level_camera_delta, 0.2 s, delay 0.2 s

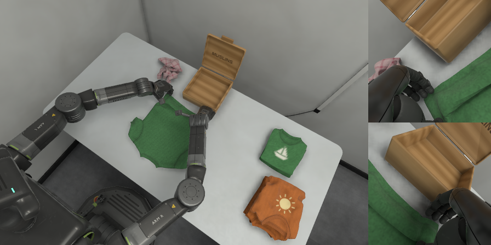R 80 1051 483, 0 100 0, 39 0 92, 44, tips 14 18 124, 21 76 125, 4 77 125, -12 77 122, -28 79 110. L -110 1053 618, 0 100 0, -70 0 -72, 43, tips 15 -18 124, 21 -76 125, 4 -76 125, -13 -77 122, -27 -79 109. Base. Camera 1072, -1 91 41, 100 1 0

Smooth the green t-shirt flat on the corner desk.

R499475497500500500499t500500500i500500500m500500500r500500500l500500500 L499475499500500500501t500500500i500499500m500500500r500500500l500500500 B500500500
